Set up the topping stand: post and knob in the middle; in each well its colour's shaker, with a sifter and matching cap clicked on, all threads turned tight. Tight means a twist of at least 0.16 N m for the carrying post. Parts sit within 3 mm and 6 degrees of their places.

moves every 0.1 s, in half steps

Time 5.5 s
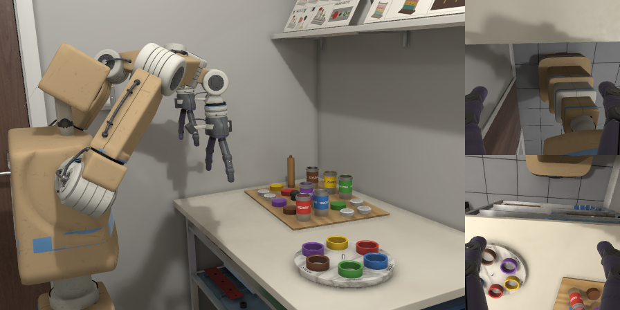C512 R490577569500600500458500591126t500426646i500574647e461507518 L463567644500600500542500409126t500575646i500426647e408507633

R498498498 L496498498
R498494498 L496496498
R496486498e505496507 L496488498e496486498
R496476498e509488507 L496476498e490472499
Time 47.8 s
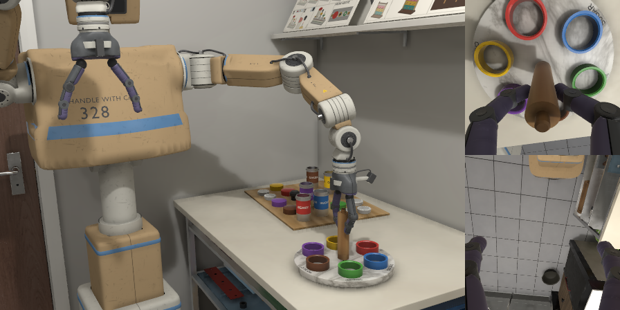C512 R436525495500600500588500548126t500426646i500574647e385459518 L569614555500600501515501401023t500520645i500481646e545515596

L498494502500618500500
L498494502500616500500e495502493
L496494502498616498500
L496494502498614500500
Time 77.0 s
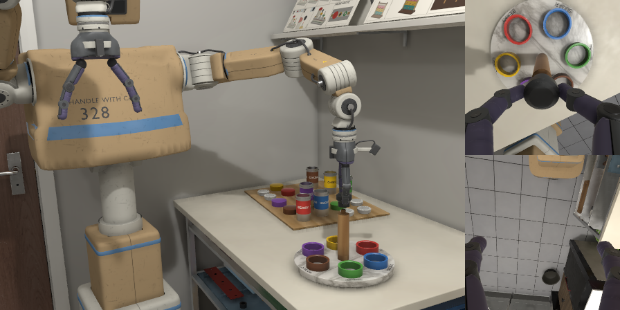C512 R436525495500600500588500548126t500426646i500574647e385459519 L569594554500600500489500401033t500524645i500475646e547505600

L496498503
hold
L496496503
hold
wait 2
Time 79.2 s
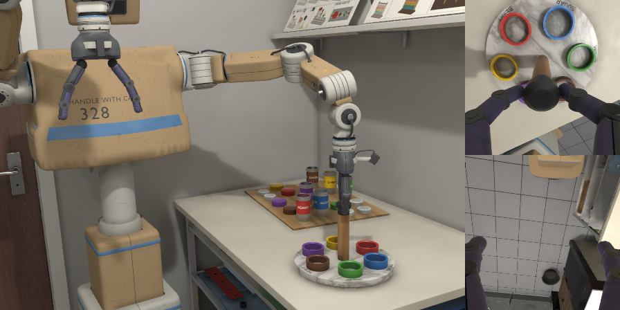C512 R436525495500600500588500548126t500426646i500574647e385459519 L569600554500600500489500401039t500527645i500471646e547509599

L496488503t500522501i500481501
L494468501i500485501
L493452505t500511500
L496452530t500502500
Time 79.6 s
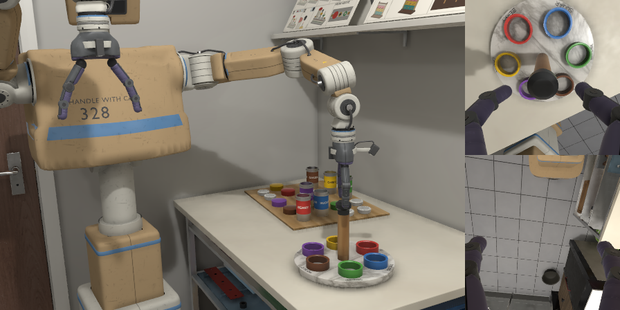C512 R436525495500600500588500548126t500426646i500574647e385459519 L569593556500600500489500401075t500547646i500455647e547506601

L499464558502498498500
L498482580500496496500
L499498595499492494500
L498508602501490492500
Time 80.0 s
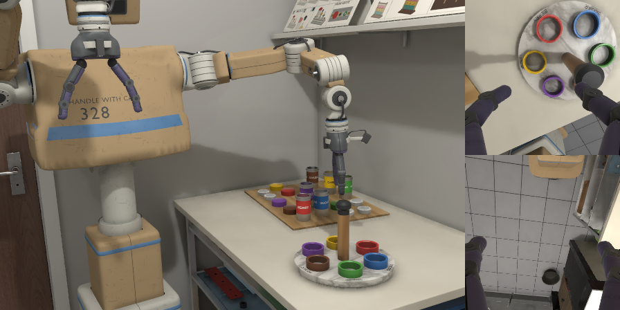C512 R436525495500600500588500548126t500426646i500574647e385459519 L570591574505600499493500400074t500546646i500455647e550505620

L496512598501490492500
L498516598501490490500
L498516597501492490500
L498516597501490492500
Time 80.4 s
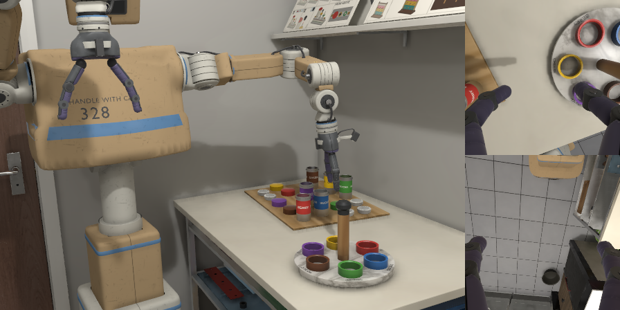C512 R436525495500600500588500548126t500426646i500574647e385459519 L570595595512599500500500400074t500546646i500455647e549510641

L498516597501490492500
L498516598501490490500
L498518598501490490500
L498518600501490490500e454518579
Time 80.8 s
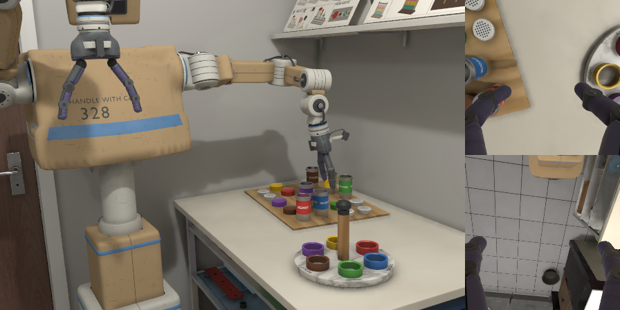C512 R436525495500600500588500548126t500426646i500574647e385459519 L571599616518598501508500400074t500546646i500455647e541517660

L498516597501492492500e453500569
L498516598503490490500e452486567
L500518597501490490500e451480556
L500520597501490490500e445492554
